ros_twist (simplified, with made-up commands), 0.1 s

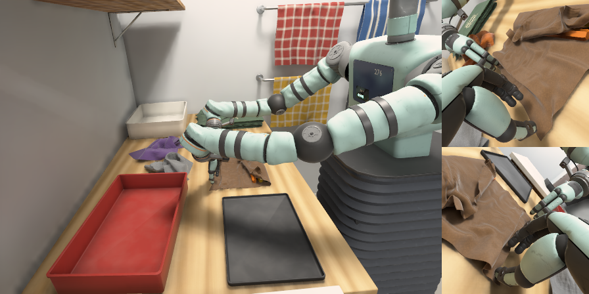R 558 -171 798, 1 24 -97, 1 97 24, 31, tips 13 18 105, 18 62 105, 3 62 105. L 584 4 817, 0 0 -100, 27 96 0, 32, tips 13 -17 104, 18 -61 105, 4 -62 105. Base. Camera 585 715 1258, -4 -90 -43, -100 6 -5

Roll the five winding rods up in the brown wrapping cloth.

right_twist: {linear: {x: 0.020, y: -0.001, z: -0.002}, angular: {x: 0.00, y: 0.00, z: 0.00}}
right_gripper: {position: 0.033}
right_thumb: {thumb_x: 0.000, thumb_y: 0.000, thumb_z: 0.000}
right_index: {index_x: 0.000, index_y: 0.000, index_z: 0.000}
right_middle: {middle_x: 0.000, middle_y: 0.000, middle_z: 0.000}
left_twist: {linear: {x: 0.000, y: 0.000, z: 0.000}, angular: {x: 0.00, y: 0.00, z: 0.00}}
left_gripper: {position: 0.032}
left_thumb: {thumb_x: 0.000, thumb_y: 0.000, thumb_z: 0.000}
left_index: {index_x: 0.000, index_y: 0.000, index_z: 0.000}
left_middle: {middle_x: 0.000, middle_y: 0.000, middle_z: 0.000}
cmd_vel: {linear: {x: 0.000, y: 0.000}, angular: {z: 0.00}}
